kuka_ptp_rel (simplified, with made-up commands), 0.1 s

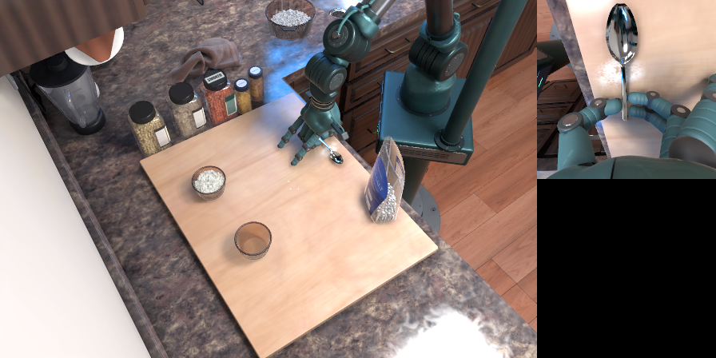R joints -48 18 118 0 44 7, 325 342 21, 0 0 -100, 75 66 0, 7, tips 0 -15 128, 35 103 129, 12 10 130, -12 10 130, -35 103 129. Camera 273 1142 1010, 14 -54 -83, -98 -19 -4

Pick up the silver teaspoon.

GRIP(0.0)
SET_thumb({thumb_x 0.0, thumb_y 2.1, thumb_z 0.0})
SET_middle({middle_x 0.0, middle_y -1.5, middle_z 0.0})
SET_ring({ring_x 0.0, ring_y -1.5, ring_z 0.0})
